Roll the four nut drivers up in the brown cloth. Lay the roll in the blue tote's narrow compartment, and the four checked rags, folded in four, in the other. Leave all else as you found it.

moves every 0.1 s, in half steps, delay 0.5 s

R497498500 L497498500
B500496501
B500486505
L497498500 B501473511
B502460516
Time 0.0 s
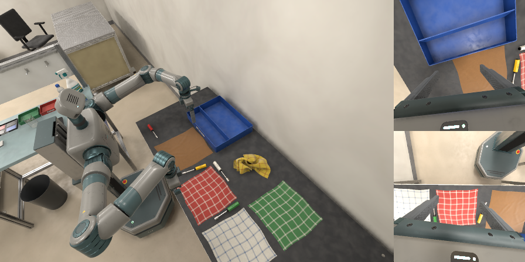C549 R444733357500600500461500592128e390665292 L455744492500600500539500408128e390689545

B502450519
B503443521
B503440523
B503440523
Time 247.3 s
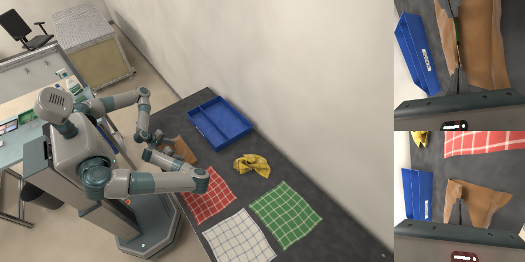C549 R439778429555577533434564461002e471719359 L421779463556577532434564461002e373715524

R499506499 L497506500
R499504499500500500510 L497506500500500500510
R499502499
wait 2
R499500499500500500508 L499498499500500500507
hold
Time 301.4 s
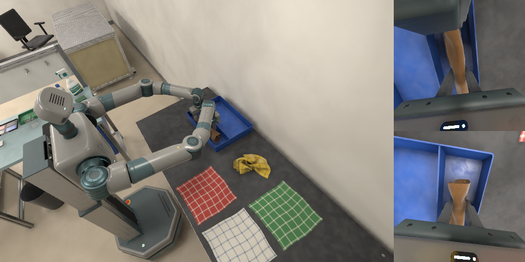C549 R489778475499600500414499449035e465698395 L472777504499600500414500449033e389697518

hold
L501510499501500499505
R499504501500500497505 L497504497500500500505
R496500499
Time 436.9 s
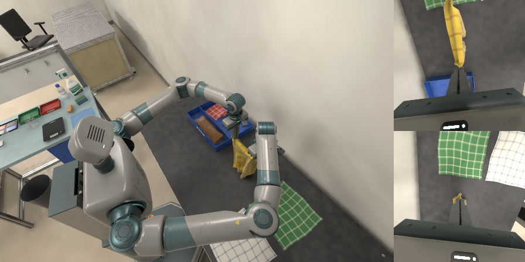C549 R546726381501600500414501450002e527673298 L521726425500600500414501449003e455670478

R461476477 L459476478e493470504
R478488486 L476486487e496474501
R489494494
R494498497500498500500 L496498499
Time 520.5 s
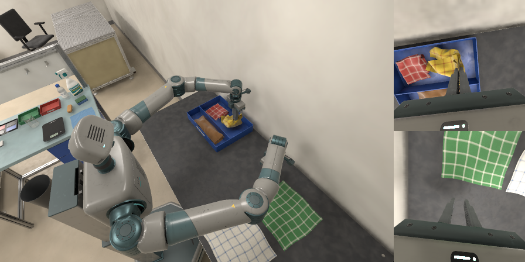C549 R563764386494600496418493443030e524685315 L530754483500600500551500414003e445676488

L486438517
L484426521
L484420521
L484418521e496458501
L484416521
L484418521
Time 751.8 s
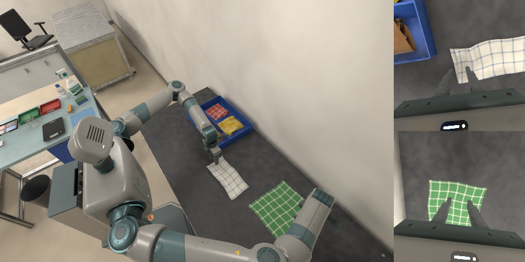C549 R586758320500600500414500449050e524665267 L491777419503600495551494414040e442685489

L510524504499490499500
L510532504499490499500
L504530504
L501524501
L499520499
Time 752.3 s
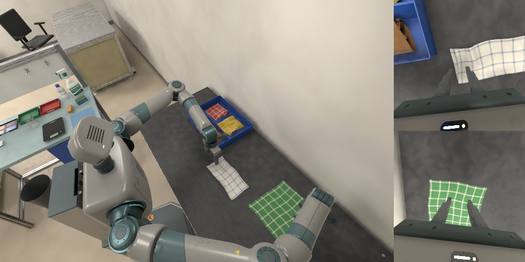C549 R586758321500600500414500449050e524665267 L491777419503600495551494414040e442685489

hold
L497506500
hold
hold
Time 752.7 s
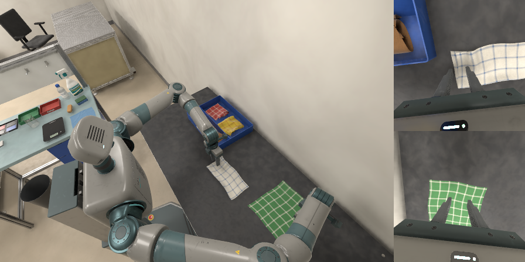C549 R586758321500600500414500449050e524665267 L492783420504600495555493417040e442689489

hold
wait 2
L499502501
L497504500
hold
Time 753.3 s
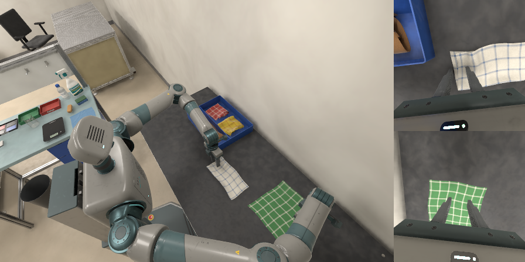C549 R586758321500600500414500449050e524665267 L492784420504600495555493417040e442690488

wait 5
L497504500500500500495
L499504499
L503504494499500499495
L503504492
R499498499 L503502492497500497495
L504502490
L504504490499500499495
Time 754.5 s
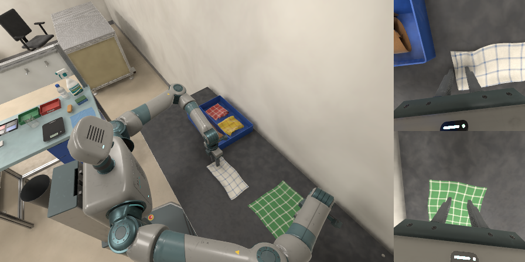C549 R586758321500600500414500449050e524665267 L492784420503600496555494417036e442690488

L504504490499500499500
L504502490499500499495
L504502490496500499500
L503502492496500499495
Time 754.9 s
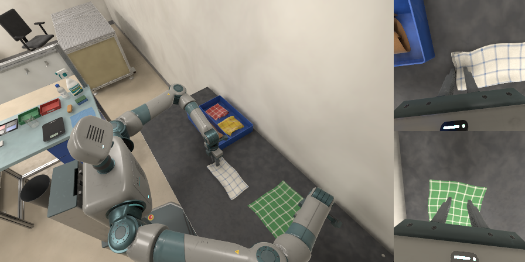C549 R586758321500600500414500449050e524665267 L493784419504600495555494417027e442690488

L503502492
L501504493497500497496
L502502490
L502504490497500497497
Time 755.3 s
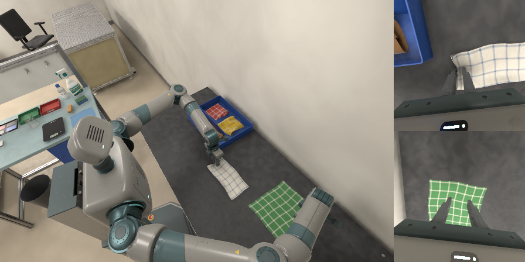C549 R586758321500600500414500449050e524665267 L493784418504600495555493417018e443691487

L503504489
L503504492496500499500
L503502492
L503502492496500499500
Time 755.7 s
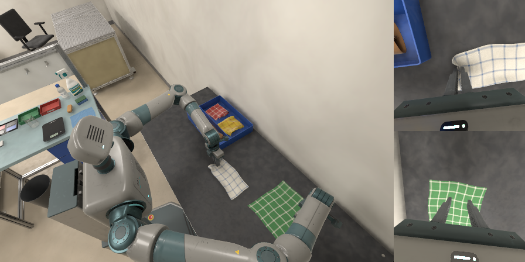C549 R586758321500600500414500449050e524665267 L494784417505600493555492417009e443691487

L503502492
L501502493497500497500
hold
L499504496
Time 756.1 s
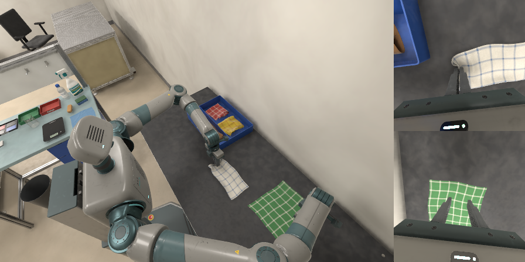C549 R586758321500600500414500449050e524665267 L495784417505600492555490417004e443691487

hold
hold
L500498494500500500500
L500492494
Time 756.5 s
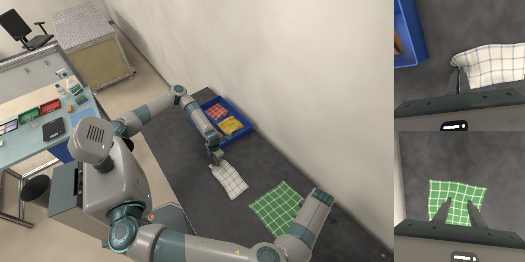C549 R586758321500600500414500449050e524665267 L495784416506599491555489417004e443692487

L502482490503500503500
L502474490504500504500
L503466489507500504500
L504462487508500506500
L509460483511500506500
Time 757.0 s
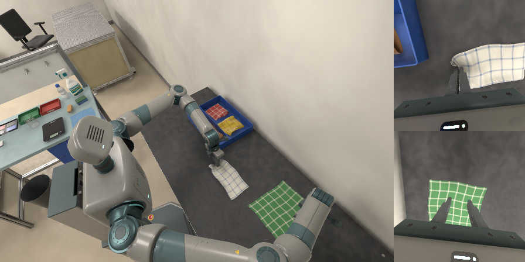C549 R586758321500600500414500449050e524665267 L495784416506599491555490417004e443692487

L510460479513500507500
L513462473514500509500
L513466470515500510500
L517470466517500509500
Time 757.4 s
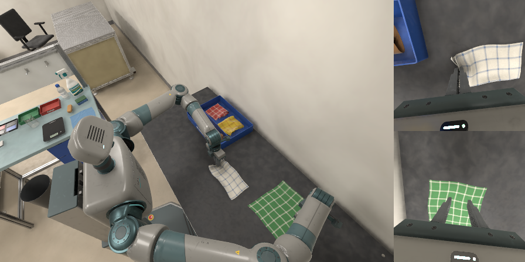C549 R586758320500600500414500449050e524664267 L496779414504600495555494417004e447689485

L520476463517502509500
L522480459515502507500e559484426
L523482458514502509500e555482427
L523486458514502509500
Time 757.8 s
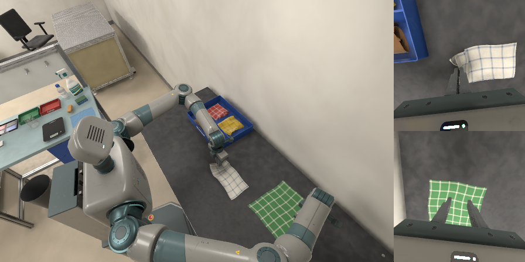C549 R586758320500600500414500449050e524664267 L498773410499600503555503417004e455684478

L523490458514502509500
L523494458515500507500
L523498458515500507500
L520502458517500509500
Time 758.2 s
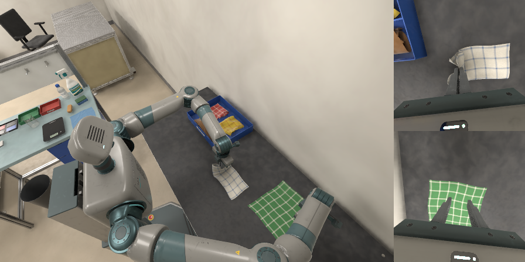C549 R586758320500600500414500449050e524665267 L503769403493599512554514417004e465681466

L522506456517500509500
L522508456517500509500
L522510459517500509500
L522510462515500507500
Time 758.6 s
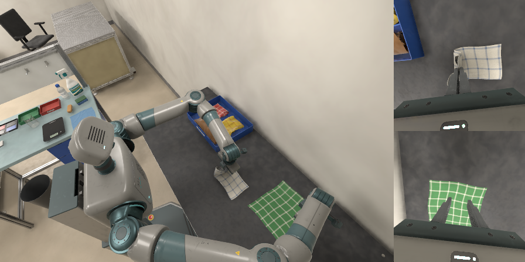C549 R586758320500600500414500449050e524665267 L507768396488597521553524418004e473680452

L520510463514500506495
L517512466511502506500
L515512469511502506500
L513514473511500506500
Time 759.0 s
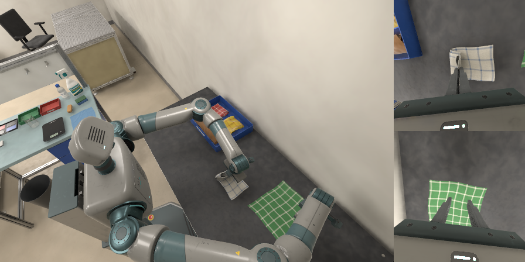C549 R586758320500600500414500449050e524665267 L512770387481593532551537422004e480682437

L514514475510500504500
L514516475510500504500e502518428
L514518475508500503500e502518425
L513516476507500501500
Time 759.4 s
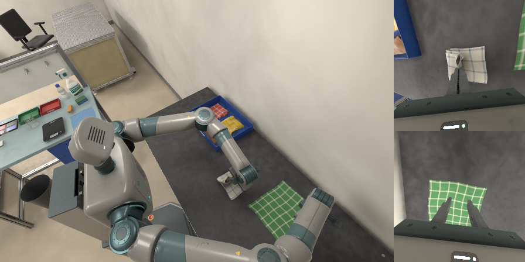C549 R586758320500600500414500449050e524665267 L515772382478590537549544424003e483685423

L510516479507500501500
L509514480
L509512483
L506508486503502500500
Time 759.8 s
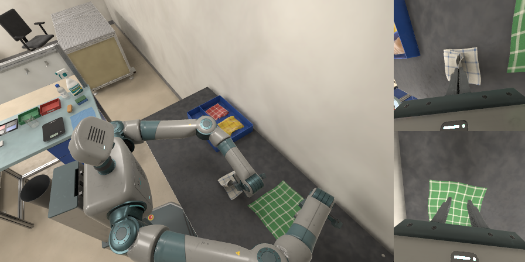C549 R586758320500600500414500449050e524664267 L518775378474587542547550427003e484688411

L504506490
hold
L499500499500500500500
hold
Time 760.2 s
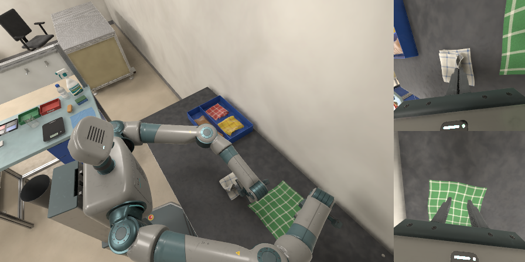C549 R586758320500600500414500449050e524664267 L520778374473585545547552429003e484691402

hold
hold
hold
hold
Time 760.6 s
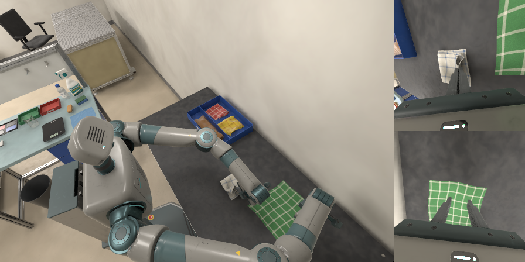C549 R586758320500600500414500449050e524664267 L521779372474585546546553429003e483692399

L496498504
hold
hold
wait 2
L496496501499500499510
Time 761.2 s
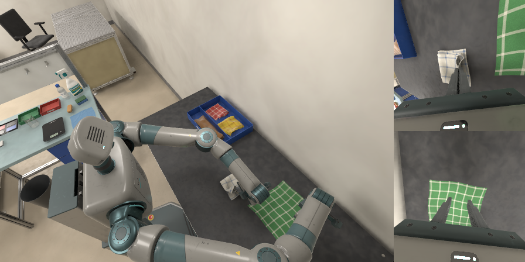C549 R586758320500600500414500449050e524664267 L521779372473585546546553429003e483692399

L493496501496500499515
L493494499494500497500
L493494496494500497500
L494494491493500496500
L494496489493500496500
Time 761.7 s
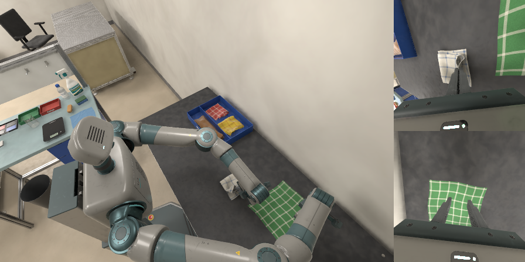C549 R586758320500600500414500449050e524664267 L521779373474585546546553429013e483692400

L494496489493500496500
L496498487492500497503
L497498486490502496500
L497498483489502494500
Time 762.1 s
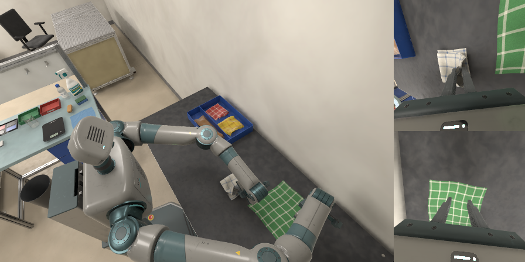C549 R586758320500600500414500449050e524664267 L521778372475587543547550427018e484691403

L497496480487502493497
L497496477486502494500
L496496476486500494500
L496496473485500493503
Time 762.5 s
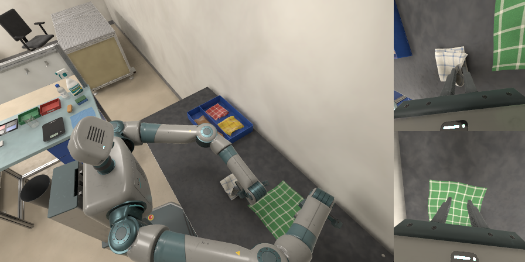C549 R586758320500600500414500449050e524664267 L520778370477589539548545425021e484690406

L496494473486500491500
L496492470485500490500
L496488470482500490500e498492527
L497482475479500487507e500488537
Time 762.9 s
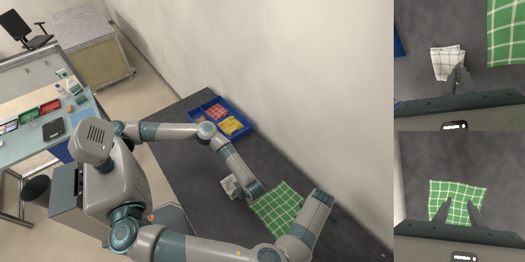C549 R586758320500600500414500449050e524664267 L520778366481593532549537421018e484690409

L502470487479500487500e497482551
L503462500480500488508e497480554
L507462516483500491500
L508470526485500493504
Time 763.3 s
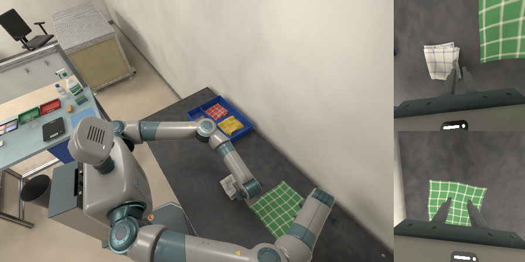C549 R586758320500600500414500449050e524664267 L520777360487596524551527418021e483689413

L507482535487498496500
L504494544490498496500
L501500541
L500504534499498499500
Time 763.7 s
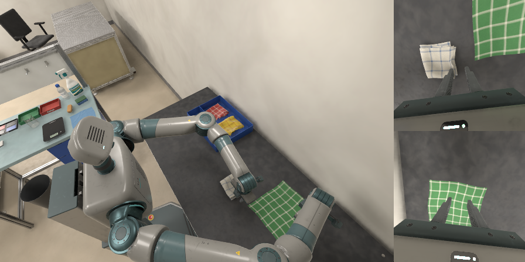C549 R586758320500600500414500449050e524664267 L521772360494599513552514416036e483685422

L497502520500498500500
L496500510500498500503
hold
hold
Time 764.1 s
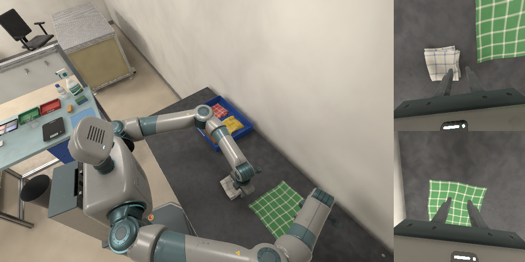C549 R586758320500600500414500449050e524664267 L523770366497600506553507415040e481684433

L499498501
hold
hold
hold
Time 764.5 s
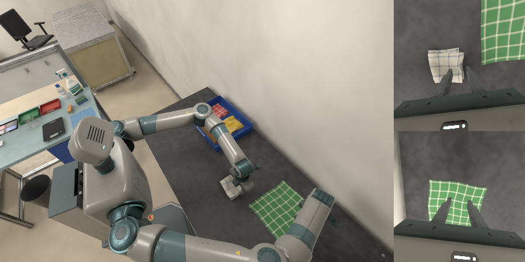C549 R586758320500600500414500449050e524664267 L522771368497600506554507416043e480685435

L494514506500502500500
L493528510500506500500
L491540511
L493540510500506500500
L494536506
L496530504
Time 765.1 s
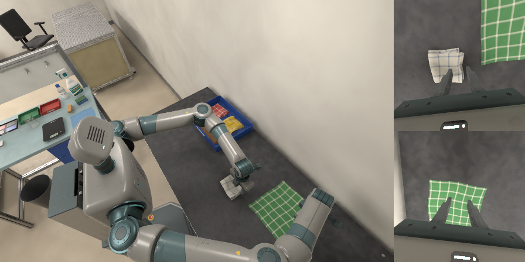C549 R586758320500600500414500449050e524664267 L522771368497600506554507416043e480685435

L497524503
L497520503
L497520500
L497516500
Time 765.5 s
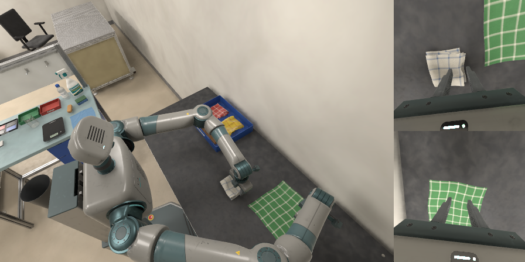C549 R586758320500600500414500449050e524664267 L521779370496600506551507414043e479689435

L497512500e501502493
L499504501e503502492
Le501498496
hold
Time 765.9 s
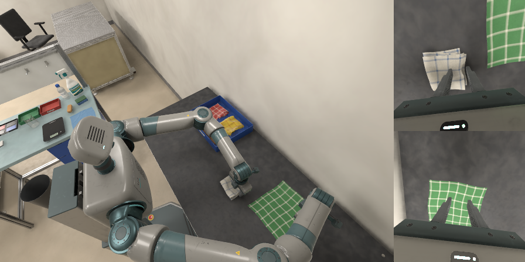C549 R586758320500600500414500449050e524664267 L521782370496600506551507414043e479692435

hold
hold
L496500501
L496504501
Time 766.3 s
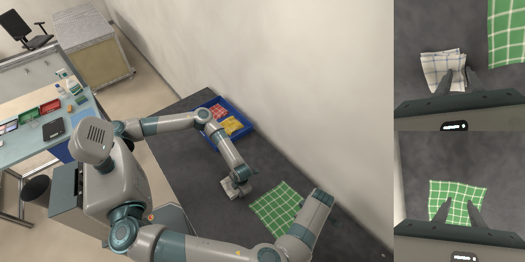C549 R586758320500600500414500449050e524664267 L522784370497600506551507414043e479692434

L497506503
L499508501
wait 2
L499506501
L497504503
hold
L497504503500500500497
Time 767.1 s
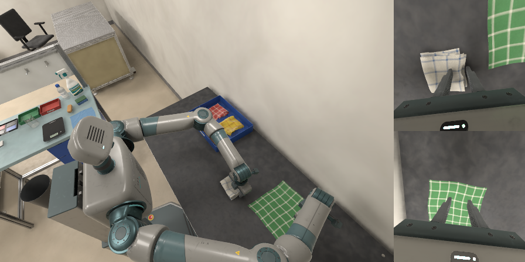C549 R586758320500600500414500449050e524664267 L521784370497600506551507414042e479693434

hold
L496504504500500500496
L494504506
L494504508501500499494
L494504508
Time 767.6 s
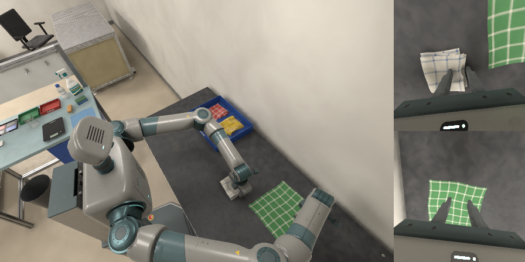C549 R586758320500600500414500449050e524665267 L521784370497600506551507414042e479693434

L494504508500500500496
L494504508
L494504508501500501495
L493504510
